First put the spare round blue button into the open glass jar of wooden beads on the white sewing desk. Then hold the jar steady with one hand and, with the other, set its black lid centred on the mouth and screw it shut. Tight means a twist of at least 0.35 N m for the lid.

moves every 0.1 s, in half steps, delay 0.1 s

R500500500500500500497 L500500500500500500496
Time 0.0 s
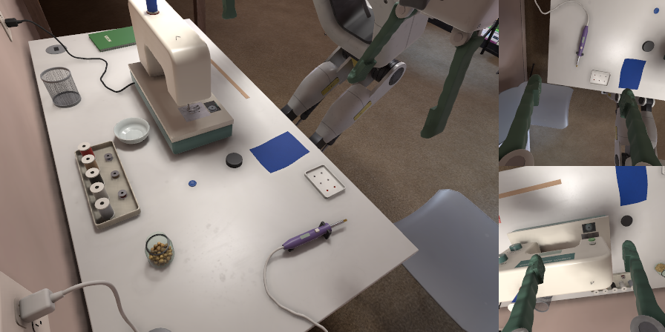C548 R489568436500600500551500414124e487469510 L560560337500600500449500586124e629470359

R502504500498504500500 L504500490500496504500
R506510498494510500494 L510502476502492510485e534516493
R512520494488522502500 L521510454506482522500e568536487
R518528490482534502497e450534517 L533522431509472534484e602558482
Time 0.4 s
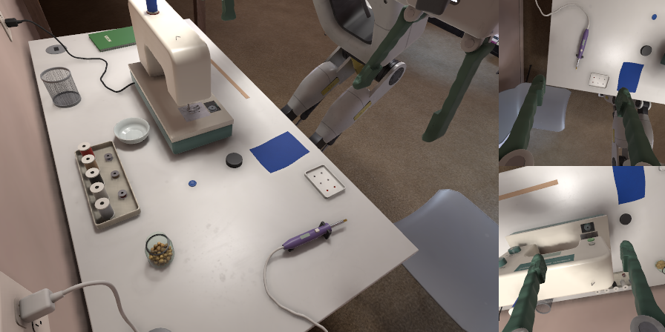C548 R490571436499600495544496410118e484471512 L562561331492600502444494582109e637474358

R522534488480538500500e434552517 L533540425513468540500e610578480
R520534488478538498500e436560513 L525556432515468538500e598596476
R516534490478538496497e448556511 L511570444517470536488e583616471
R518534490478538494500e450562507 L491582458519474532500
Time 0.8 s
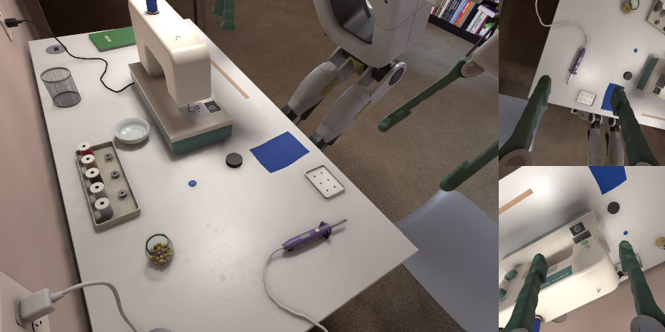C548 R494578433496598481517481403112e472482515 L567572317464593508432467565089e658494352

R520536490478540494497e458558503 L476592474521480530484
R520540488476542492500e468548503 L456594493522484524500
R522538488474542490496 L440588507520488520484
R520534490476536490500 L438574517516494514500
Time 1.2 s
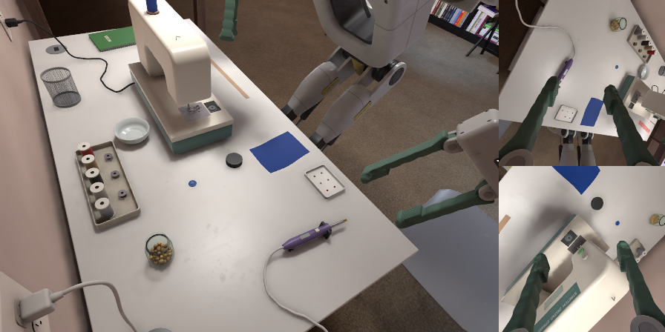C548 R499586431493593465486464408105e464493515 L559592315446582517433445550066e662519345

R516530492480532490500 L442558521512498510500
R516528492482530488497 L446550521510498508488e472616478
R516526492480528488500 L444546525510500506500e460626483
R516526492480526488500 L440540527510502504500
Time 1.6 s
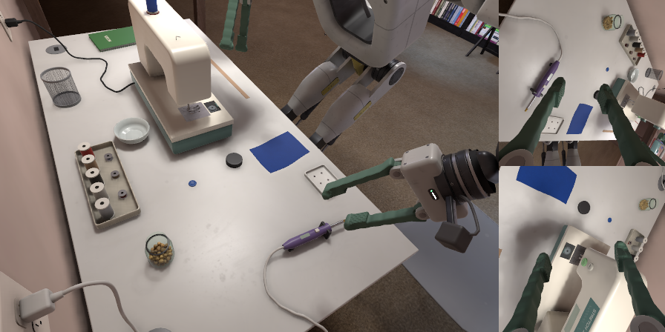C548 R503593429490587452460452422102e461500514 L545604320440576525436436543049e656543341

R516528492480526488497 L435538535508504504488e446578487
R518534492478530484500 L427542547508506502500e440566489
R522538490474534480497 L417540553508508502500e430556489
R522538488472536476500 L411538560508510500500e420548489
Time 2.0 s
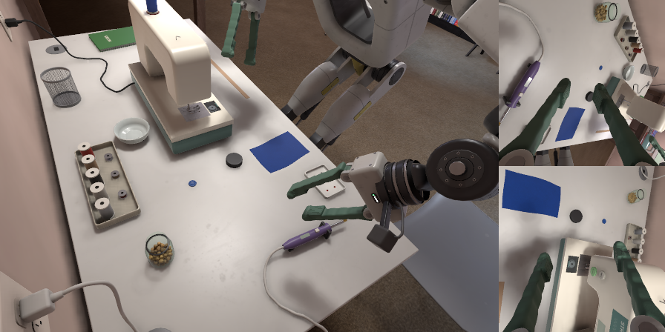C548 R506599427488580441441447439096e460508511 L531612329440574532439433542037e642558338

R522538488470536477497 L411532562506512500500e420534491
R522540490470534475500 L413528568504514498500e418522491
R524538490470532473497 L415524569500514496500e414516494
R522538490470530473500 L417526573496516494500e408510496
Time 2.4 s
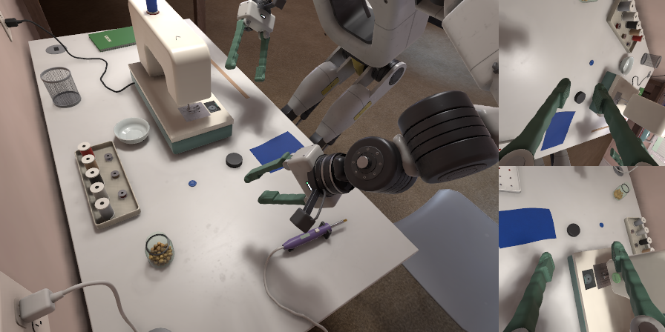C548 R511607424486568428419450469090e458524506 L513618343445574540442432546037e623564336

R522536490472526472497 L423528571494516494500e414504500
R516526492478518480500 L447524551496512494500e434500501
R508514496486512488500 L469518531496508496500
R510508496490506490500 L480514520496506498500
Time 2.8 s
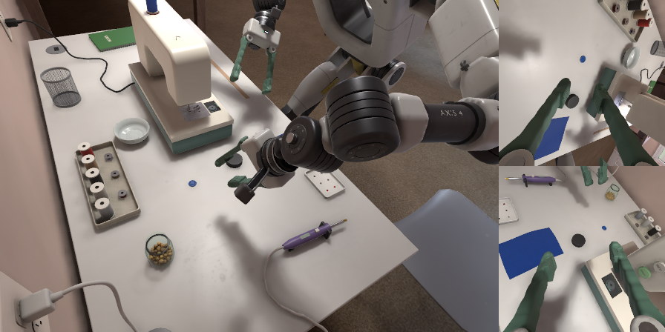C548 R514613422484558420409460489087e457541508 L500623355452577542444437554037e608565336

R510508496492506490500 L480514520496506498500
R506510498492506492500e491550534 L478516522496506496500
R510510498490506492500e491542532 L478516522496506496500
R508510498490506490497e492528528 L478514522496506498500
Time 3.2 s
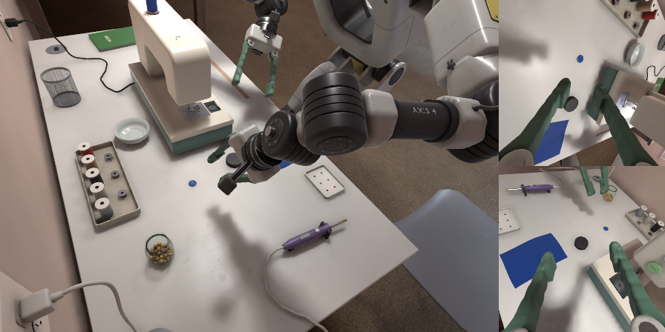C548 R516616422483554418406466496087e455551515 L496627359456580542445439558037e601566338

R512506496492504490500e498498504 L482514520494506498500
R512504496492504492500e508466472 L484514516492506496500
R506502496492504492500e513448456 L484512514492506496500
R502504496492504492500 L482512516494506496500
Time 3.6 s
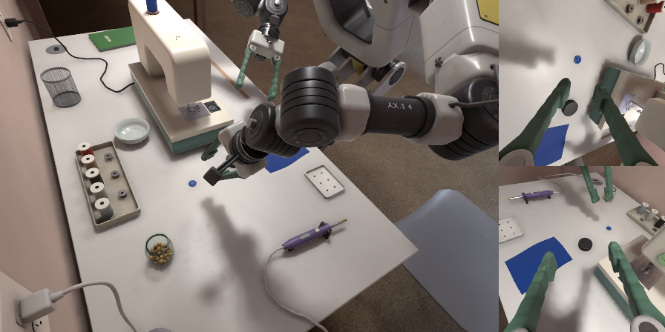C548 R518618421484550415404472502084e455547512 L492630363460583540447444564037e595567339

R506504494492504492500 L484512516492506496500
R504506494492506492500e541464429 L484514516492506496500
R502504494492506492500e535488445 L484512514492506496500
R504504494492506492500e523528470 L484512516494506496500
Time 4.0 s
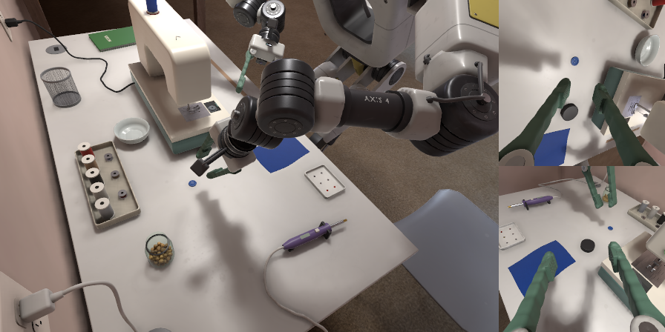C548 R518619421484547413403477506084e462541499 L489632366464586537449448569037e588566341

R504506496492506492500e514562490 L482512516492506496500
R502508496492506492497e518578494 L480514516488508494500
R504512494488508488500e524588494 L476518516480510492500
R508516492484510484500e526600500 L472522514472512490500
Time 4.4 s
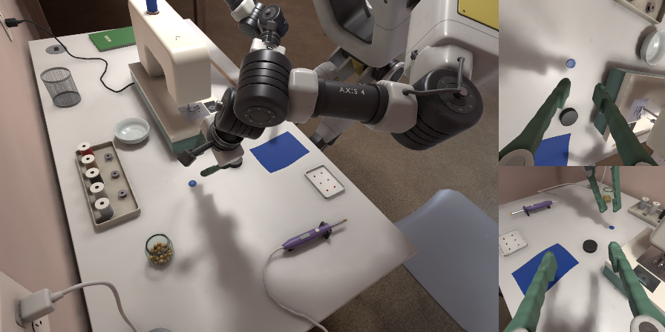C548 R520621421483544412402484511082e465556498 L484635370469590531451457576037e579566344

R506518490482512482500e520610524 L468522513468514489500
R506518492484510484500e513608544 L470522503462514487500e419466533
R504516496486508486500e509592550 L472518488454514487500e419448535
R504510498490506490500e509558534 L478516478458512489500e433448531
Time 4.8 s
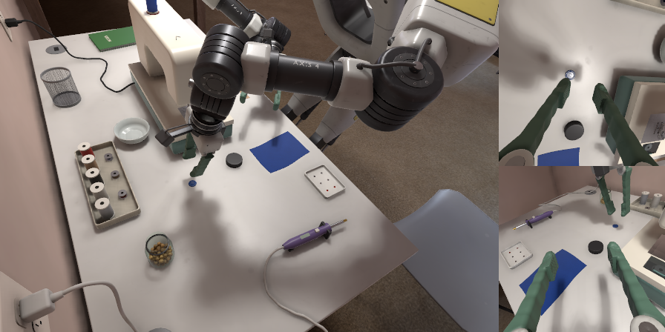C548 R521625419482536408402498519081e468576505 L478640370480598507457485589037e563559351

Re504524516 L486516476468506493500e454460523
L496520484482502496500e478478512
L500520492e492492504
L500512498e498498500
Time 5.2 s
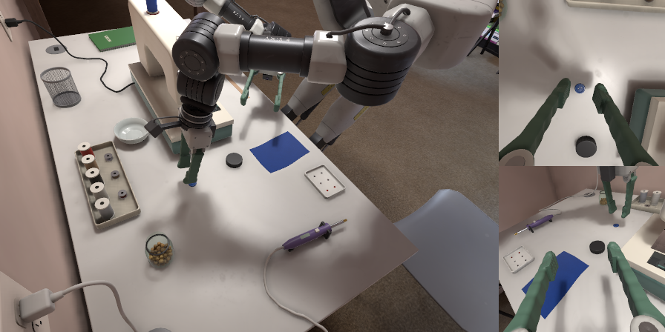C548 R522625419481534408402500520081e469579507 L476644367484598493460500592037e556553354

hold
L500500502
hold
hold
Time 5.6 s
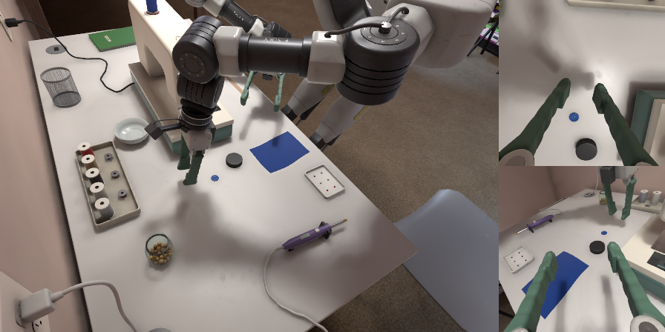C548 R522625419481534408402500520081e469580507 L476644367483598493460500591037e556553354

hold
hold
L512500504e508490492
L528500510e516478484
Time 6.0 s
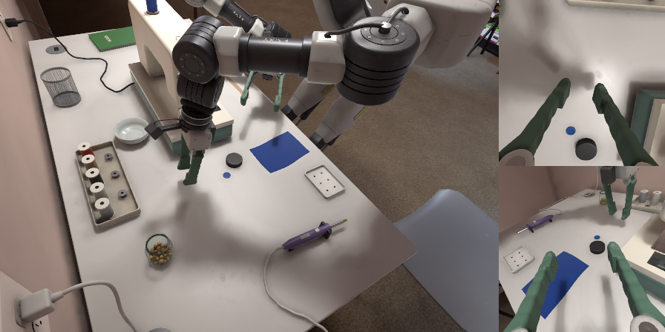C548 R522625419481534408402500520081e469580507 L477645367484598493460500591037e557552354

L548498517e530472473
L564498523e541478467
L574498527500498500500e543476467
L572498525e538478473
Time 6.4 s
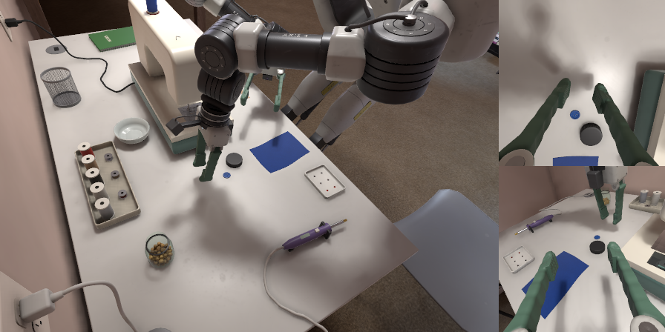C548 R522625419481534408402500520081e469579507 L490644372483598492459500591037e564547347

L556500519e532488479
L538500513
L518500506
L504500502
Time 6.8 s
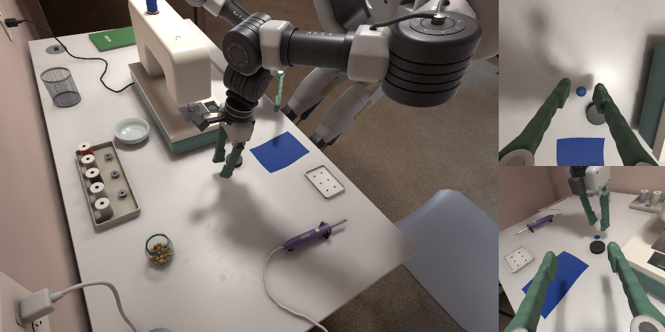C548 R522625419481534408402500520081e469579507 L498644375483598492459500591037e569546344

hold
hold
L502514502
L502530502
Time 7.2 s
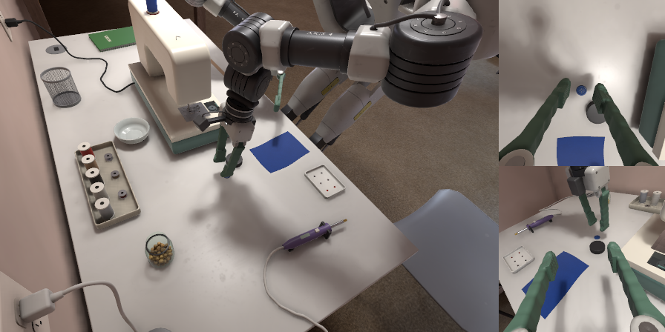C548 R522625419481534408402500520081e469579507 L499645375483598492459500591037e569546344

L502546502
R500500500 L500550500
L500544500
L500528502
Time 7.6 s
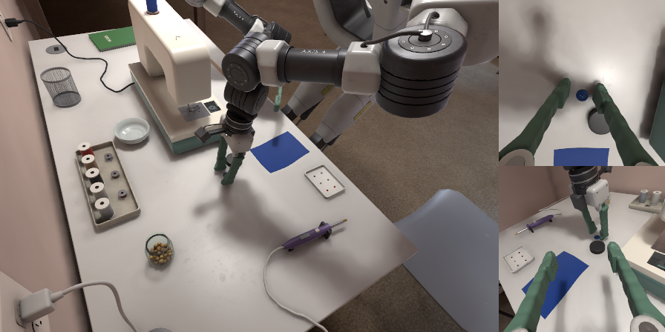C548 R522625419481534408402500520081e469579507 L499654375484598492459500591037e569552345

L500522502500500500490
L500524502500500500490
L500524502500500500490
hold
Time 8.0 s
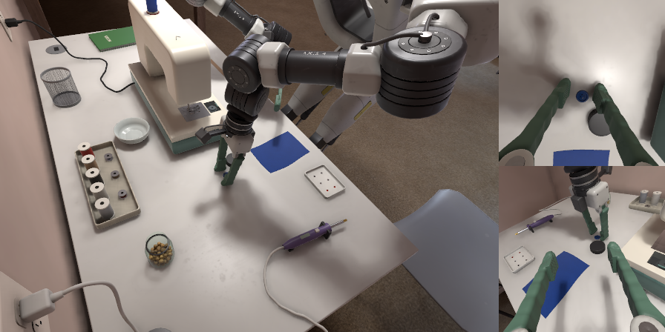C548 R522625419481534408402500520081e469580507 L499653375483598492459500591036e569552345

L500524500502500500490
L502524496500500498492
hold
hold
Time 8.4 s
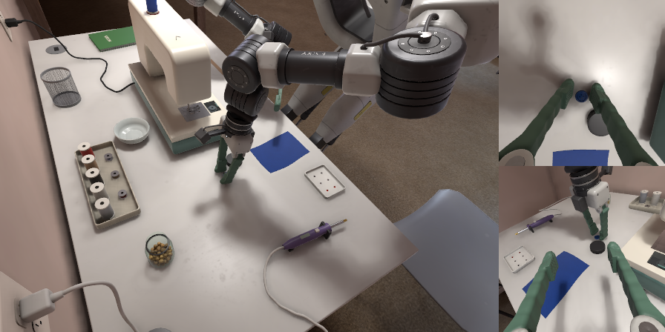C548 R522625419481534408402500520081e469580507 L499654375484598492459500591027e569552346

L502522498500500500490
hold
L502522496500498500495
hold
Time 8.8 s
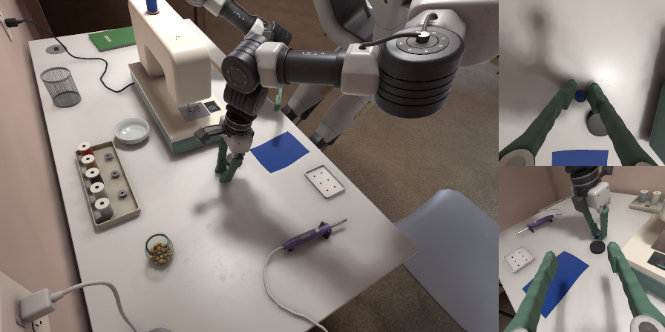C548 R522625419481534408402500520081e469580507 L499654375484598493459500591019e569552346

L502518498
L502504498e502494498
L502488498e502484496
L502472498
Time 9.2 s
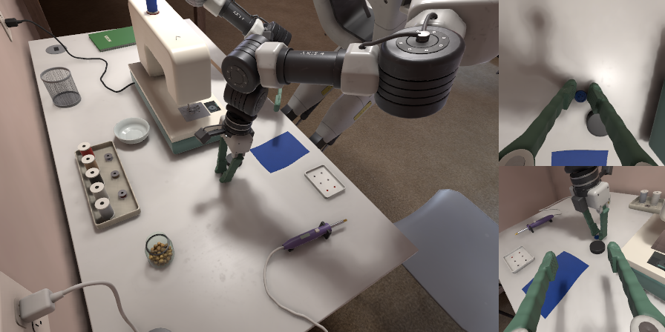C548 R522625419481534408402500520081e469579507 L499653375484598492458500591015e568551345

L502464500
L500474500
hold
hold
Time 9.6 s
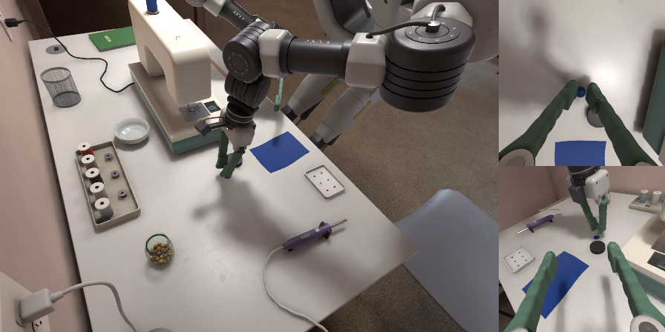C548 R522625419481534408402500520081e469579507 L499648375484598492458500591015e569548345

L500500500500500500523
hold
hold
hold
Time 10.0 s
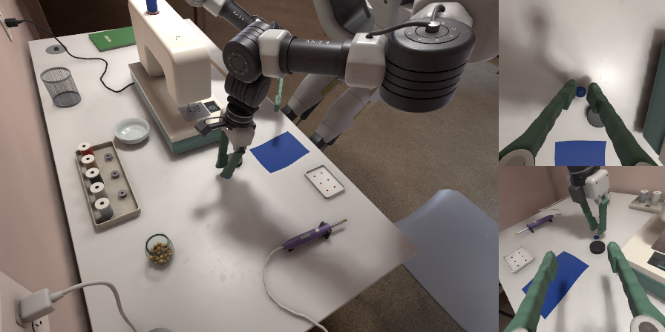C548 R522625419481534408402500520081e469579507 L499648375484598492458500591030e569548345

hold
hold
hold
L500508500500510500500
L498518502500522500500
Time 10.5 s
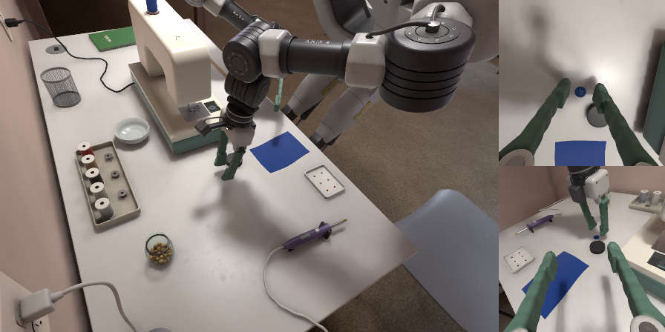C548 R522625419481534408402500520081e469579507 L499648375483598492459500591038e569548345

L500530500500524500500
L500534500500518500500
L500530500500510500500
L500522502
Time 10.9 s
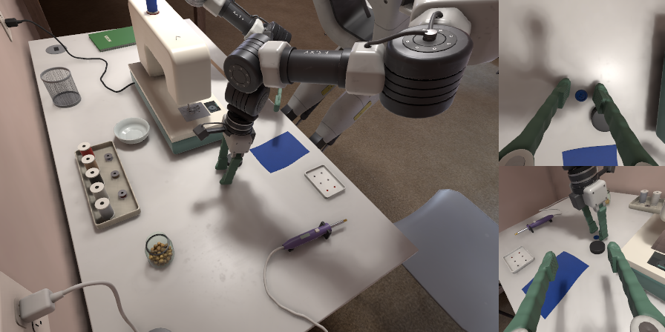C548 R522625419481534408402500520081e469579507 L499654375483598495473500596037e570551345

L500524500500502500490
L500524500500502500490
L500524500500502500490
hold
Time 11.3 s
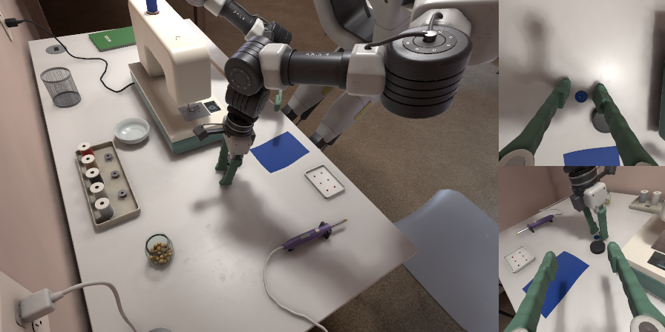C548 R522625419481534408402500520081e469580507 L499654375482598495473500596037e570551345

L500524498500500500490
hold
hold
hold
L502522498500500500490
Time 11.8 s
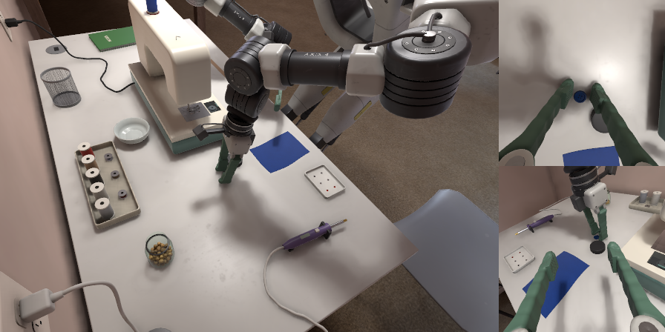C548 R522625419481534408402500520081e469580507 L499654376482598495474500596028e570551345

L502522498500500500490
L500522498500500500496
hold
L500514498
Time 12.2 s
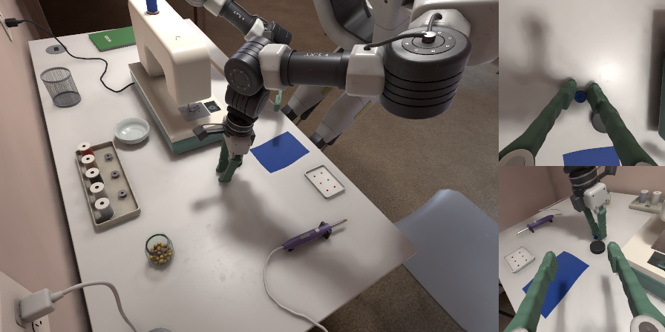C548 R522625419481534408402500520081e469580507 L499654376483598495474500597019e570551345

L500500498
L500484498
L500466498e500474496
L502464500
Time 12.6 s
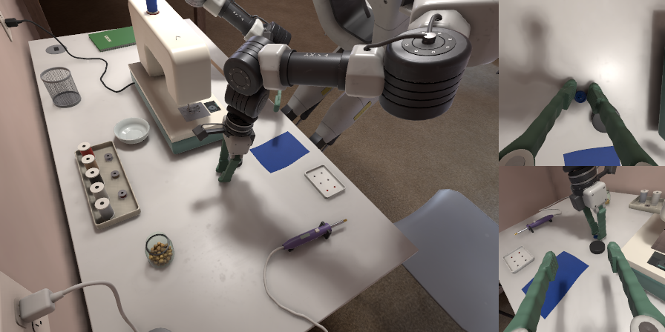C548 R521625419481534408402500520081e469580507 L499652375482598495474500597019e570549344

L502480500
L500496500
hold
hold
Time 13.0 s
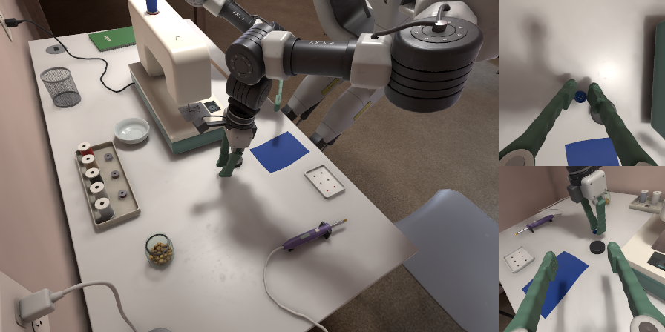C548 R522625419481534408402500520081e469580507 L499648375482598495474500597019e570547344

L496494490
L488486476498500502500
L475480452498500504500
L463476433498498508500
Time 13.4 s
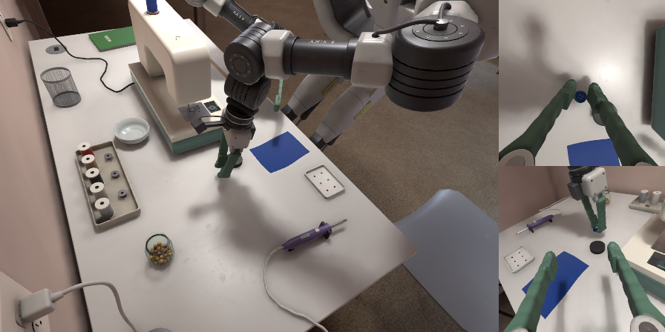C548 R522625419481534408402500520081e469580507 L497646372482598494474501597019e571546343

L455474419498498508500
L452474411498498508500
L450474407496498508500e502482498
L450474405496498510500e496482500
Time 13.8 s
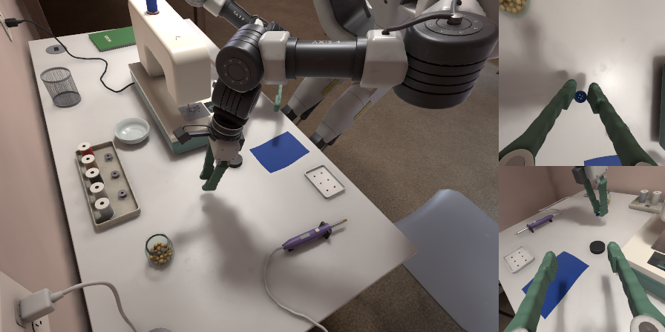C548 R522625419481534408402500520081e469580507 L487641354477597494473500596019e572543342

L448474407496498510500e490486504
L450476407496498510500e482490508
L450478409496498508500
L450480411496500510500
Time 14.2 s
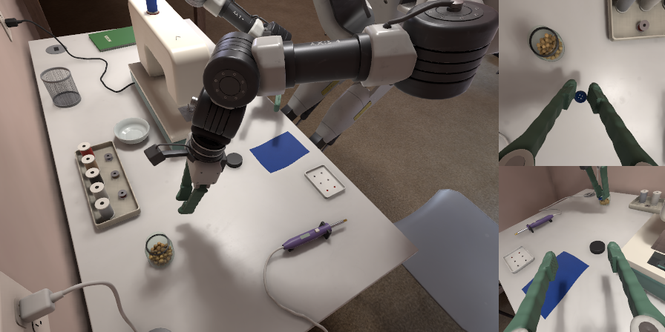C548 R522625419481534408402500520081e469579507 L476635334471595492471500596019e568540344

L457490421496498508500
L465498433496498508500
L475506454496498506500
L486508472
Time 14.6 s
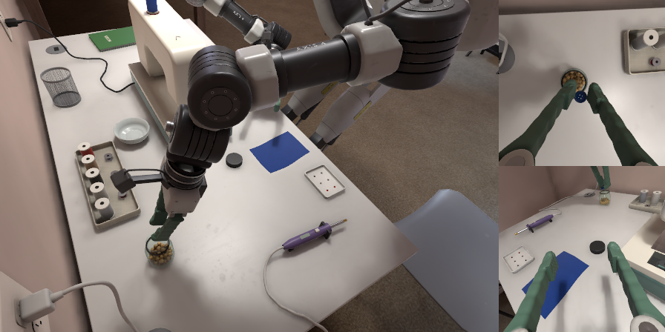C548 R522625419481534408402500520081e469579507 L468633318466593490471499596019e562542349

L492504488498500502500
hold
hold
L502502500
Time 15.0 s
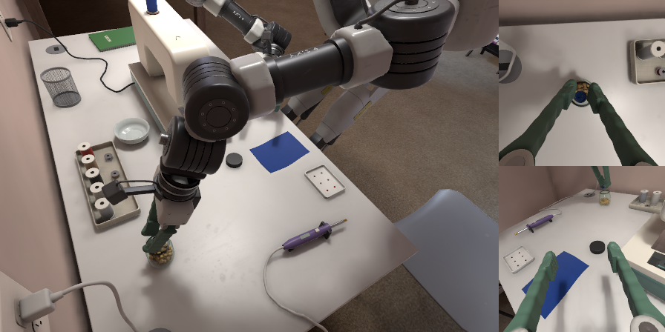C548 R522625419481534408402500520081e469579507 L466634316464593489471500596019e561542349

hold
hold
hold
L500502502
hold
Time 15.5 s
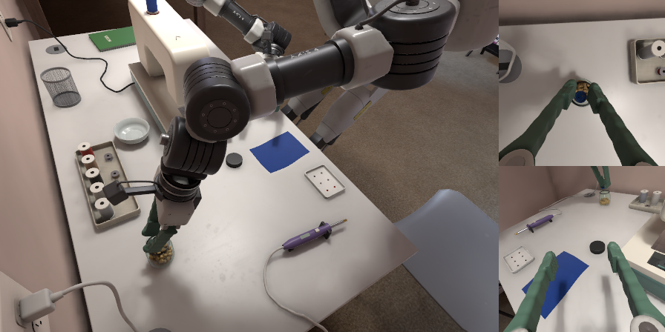C548 R522625419481534408402500520081e469579507 L467634316464593489471500596019e561543349

hold
hold
L500500500500500500540
L500500500500500500540
L500500500500500500540
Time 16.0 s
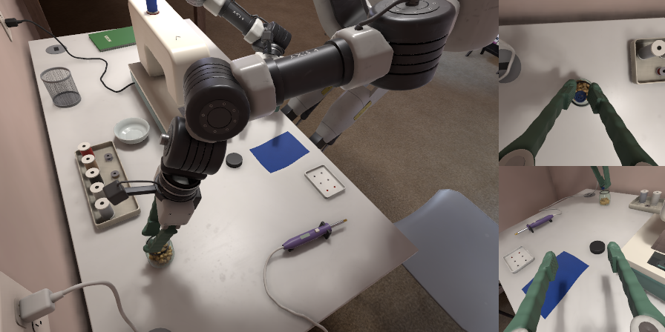C548 R522625419481534408402500520081e469579507 L467635316464593489471500596029e561543349

L500500500500500500540
L500500500500500500534
hold
hold
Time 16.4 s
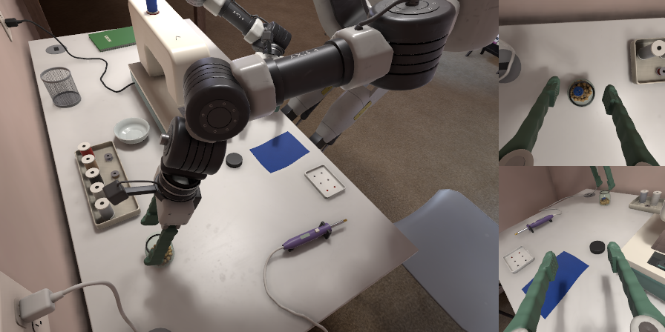C548 R522625419481534408402500520081e469579507 L467635316464593489471500596076e561543349

hold
L500502500
L502512500
L504524502
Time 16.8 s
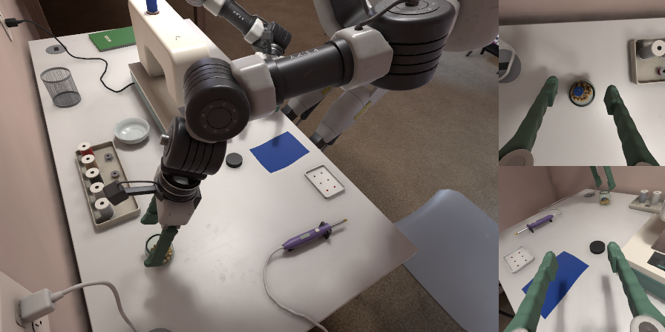C548 R522625419481534408402500520081e469579507 L467635316464593489471500596076e561543349

L506540504
L506548504
L506544502
L502530502
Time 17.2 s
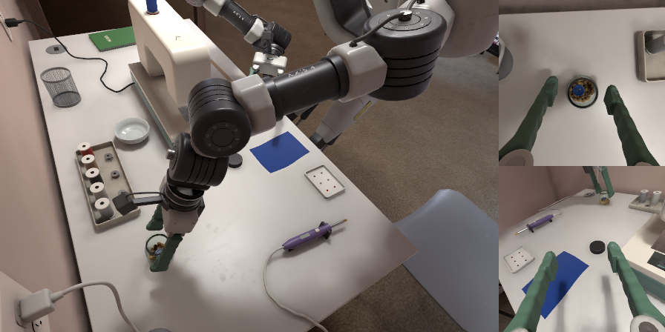C548 R522625419481534408402500520081e469579507 L468644317465593489471500596076e561548350

L502516500
hold
hold
L498498500500500500466
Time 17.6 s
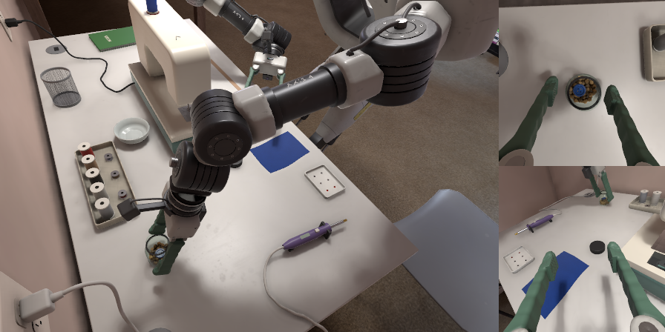C548 R522625419481534408402500520081e469579507 L468647317464593489471500596076e561550350

hold
hold
hold
hold
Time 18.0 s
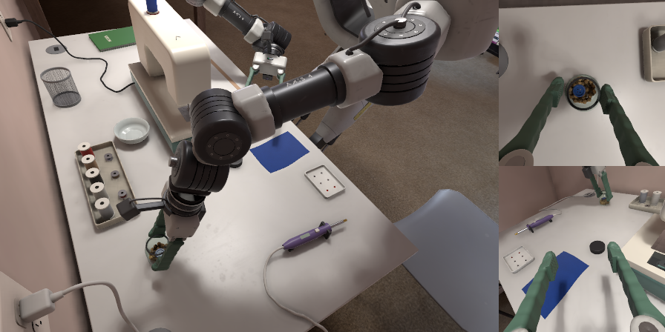C548 R522625419481534408402500520081e469579507 L468646317464593489471500596055e561550350

hold
hold
hold
hold
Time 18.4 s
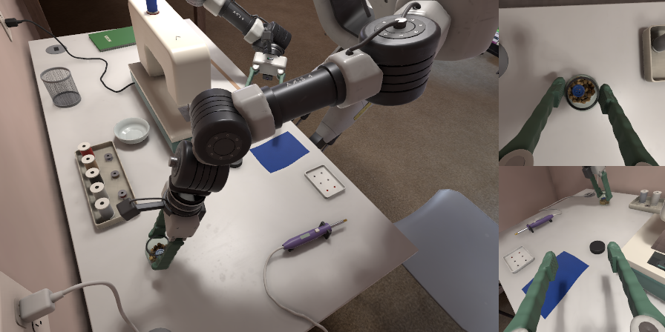C548 R522625419481534408402500520081e469579507 L468646317464593489471500596054e561550350

hold
hold
hold
hold
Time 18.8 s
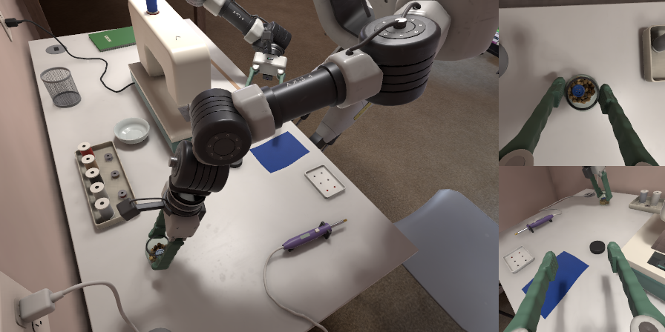C548 R522625419481534408402500520081e469579507 L468646317464593489471500596054e561550350

hold
hold
hold
hold
